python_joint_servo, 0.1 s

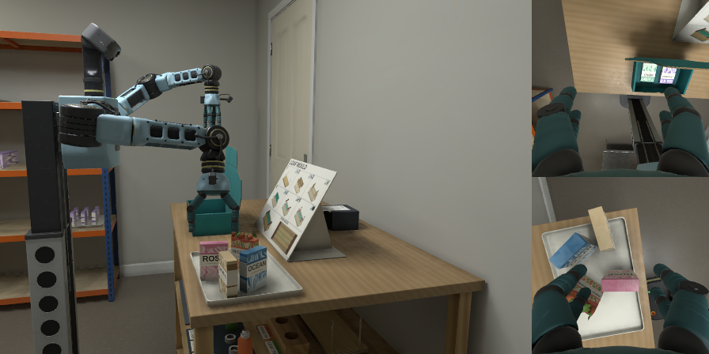R joints 103 97 -110 108 73 -90 -156, 358 -537 150, -5 -25 -97, -98 20 0, 87, tips 19 -52 131, 19 52 131, -19 52 131, -19 -52 131. L joints 133 38 -115 83 -58 97 -51, 498 213 390, 0 0 -100, 0 -100 0, 112, tips 19 66 131, 19 -66 131, -19 -66 131, -19 66 131. Torso joints 782. Base. Camera 181 -1482 414, 31 94 -14, 95 -31 1
right.servo_j([1.796, 1.691, -1.919, 1.879, 1.266, -1.564, -2.731])
right.gripper.move(0.087)
right.move_thumb(0.019, -0.052, 0.131)
right.move_index(0.019, 0.052, 0.131)
right.move_middle(-0.019, 0.052, 0.131)
right.move_ring(-0.019, -0.052, 0.131)
left.servo_j([2.316, 0.667, -2.014, 1.449, -1.018, 1.699, -0.884])
left.gripper.move(0.112)
left.move_thumb(0.019, 0.066, 0.131)
left.move_index(0.019, -0.066, 0.131)
left.move_middle(-0.019, -0.066, 0.131)
left.move_ring(-0.019, 0.066, 0.131)
torso.move(0.782)
base.move(0.000, 0.000, 0.000)

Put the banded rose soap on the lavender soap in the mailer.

right.servo_j([1.792, 1.688, -1.923, 1.877, 1.263, -1.559, -2.726])
right.move_middle(-0.019, 0.051, 0.131)
